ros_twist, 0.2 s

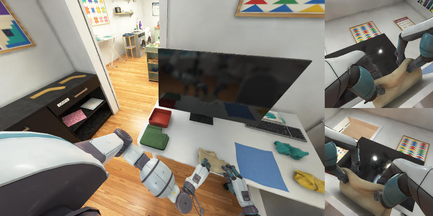R 467 -215 349, 75 42 -51, 45 25 86, 3, tips 24 51 151, 30 74 155, 6 73 154. L 453 -101 348, 83 -21 -52, -50 13 -85, 4, tips 23 -43 154, 32 -67 155, 7 -67 156. Base. Head 25 43. Camera 100 36 1080, 66 31 -68, 43 -90 0

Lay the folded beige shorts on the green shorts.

right_twist: {linear: {x: 0.062, y: 0.027, z: 0.118}, angular: {x: 0.04, y: -0.08, z: 0.00}}
right_gripper: {position: 0.000}
right_thumb: {thumb_x: 0.000, thumb_y: 0.000, thumb_z: 0.000}
right_index: {index_x: 0.000, index_y: 0.000, index_z: 0.000}
right_middle: {middle_x: 0.000, middle_y: 0.000, middle_z: 0.000}
left_twist: {linear: {x: 0.067, y: 0.027, z: 0.120}, angular: {x: -0.01, y: -0.12, z: 0.00}}
left_gripper: {position: 0.000}
left_thumb: {thumb_x: 0.000, thumb_y: 0.000, thumb_z: 0.000}
left_index: {index_x: 0.000, index_y: 0.000, index_z: 0.000}
left_middle: {middle_x: 0.000, middle_y: 0.000, middle_z: 0.000}
cmd_vel: {linear: {x: 0.000, y: 0.000}, angular: {z: 0.00}}
head: {pan: 0.00, tilt: 0.00}
